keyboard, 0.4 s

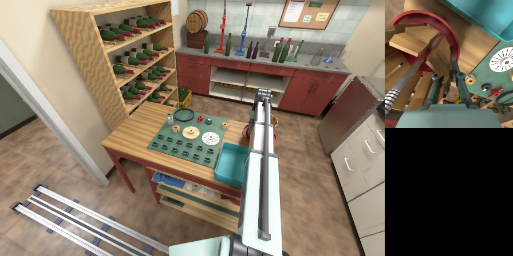R 381 672 725, 1 100 0, -98 1 -17, 13. Base. Camera 828, 0 69 73, 100 0 0

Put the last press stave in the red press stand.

> z17
